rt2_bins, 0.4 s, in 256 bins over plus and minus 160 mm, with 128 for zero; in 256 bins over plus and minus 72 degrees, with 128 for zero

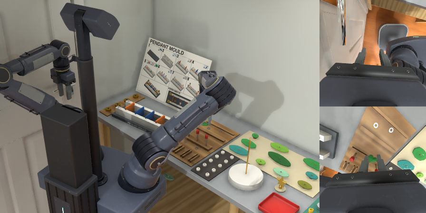R 498 -203 90, 0 0 -100, 45 -89 0, 24. L 182 341 214, 0 0 -100, -9 -100 0, 40. Camera -1077 -991 1236, 71 47 -52, 55 -84 0

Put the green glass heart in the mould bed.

0 118 194 135 128 130 134 215 128 128 128 128 128 128 161
